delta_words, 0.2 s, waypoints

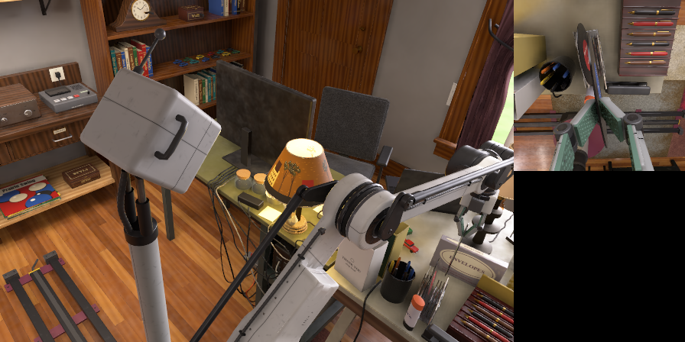R 636 746 830, 2 100 -3, 81 -3 -59, 2. Base. Camera 1096, 3 56 83, 100 -5 0

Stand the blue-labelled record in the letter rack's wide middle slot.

R down 15 away 3 close 1 B500500500
